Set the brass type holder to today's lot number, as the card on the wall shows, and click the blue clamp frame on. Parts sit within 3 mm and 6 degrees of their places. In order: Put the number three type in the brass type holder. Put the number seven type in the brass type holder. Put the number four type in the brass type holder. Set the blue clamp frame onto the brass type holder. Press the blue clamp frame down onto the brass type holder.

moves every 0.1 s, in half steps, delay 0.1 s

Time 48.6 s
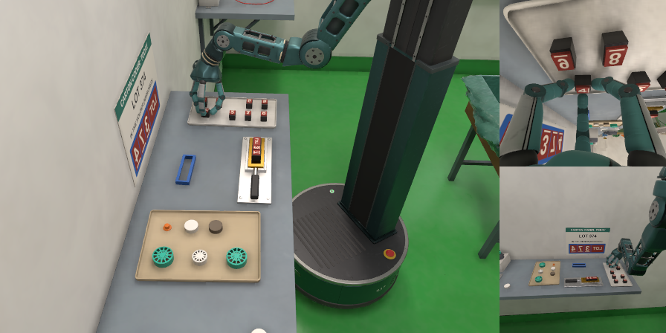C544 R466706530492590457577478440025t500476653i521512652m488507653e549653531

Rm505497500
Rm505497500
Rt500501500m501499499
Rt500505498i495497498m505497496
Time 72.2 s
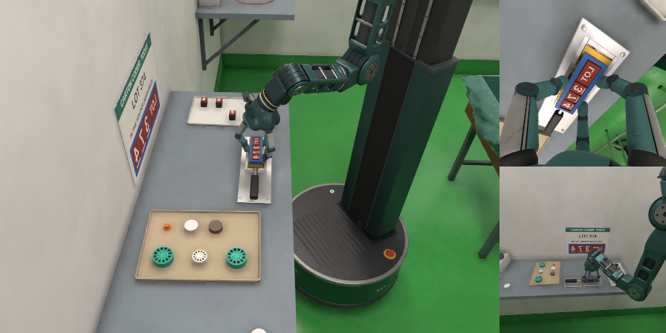C544 R509703481497600500600503496049t500466653i528516651m472516651e579660520

Rt500499500i501500500m500500501
R500498500501500497500t500499500i501501500m499501501
R500496500500500493500t500499500i502501500m498501500
R499490498t500498500i503502500m497502500
R499484498t500495500i505503500m494503500
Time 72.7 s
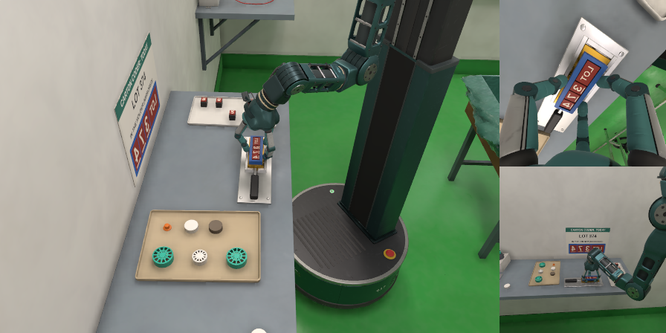C544 R509703481500600500600500496053t500464653i529517652m471517652e578660520

R499480498
R497480499t500498500i503502501
R498486501i502501501m498501500
hold
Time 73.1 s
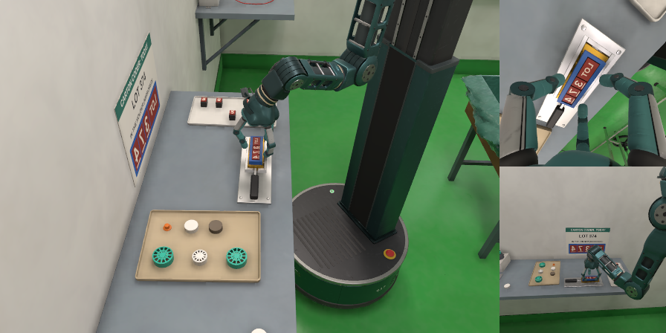C544 R509699481500600500600500496063t500459653i534520652m466520652e577660519

hold
hold
R500500500t500506500i495497500m505497500
R497500499t500512500i490494500m510494500
Rt500513500i489494500m510494500
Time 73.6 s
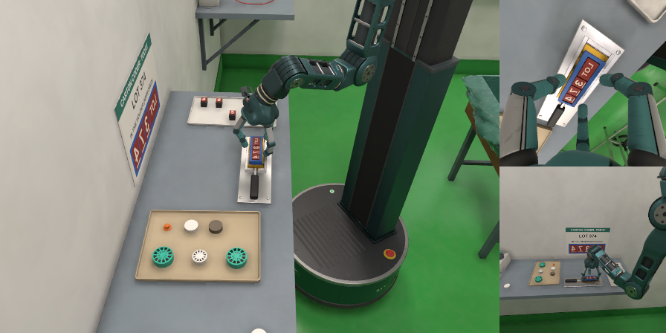C544 R508699481500600500600500496058t500463653i532519653m467519652e577660519

R497500499t500512500i489494500m510494500
R498500501t500506500i495497500m504498500
R498500501t500504500i496498500m504498500
Rt500503499i496498499m503498499
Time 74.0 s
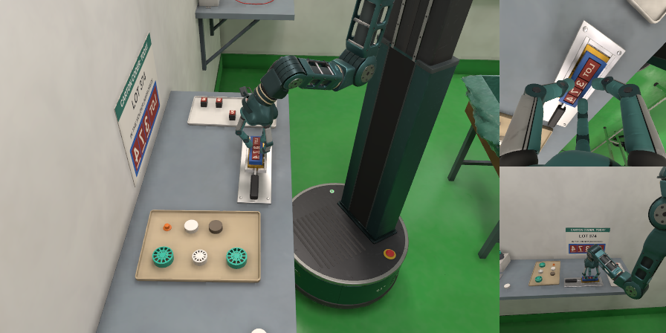C544 R508699481500600500600500496034t500476653i522513653m477513652e576660518

Rt500507497i492496497m507496497
Rt500500499i499500500m502499500
Rt500498501
hold
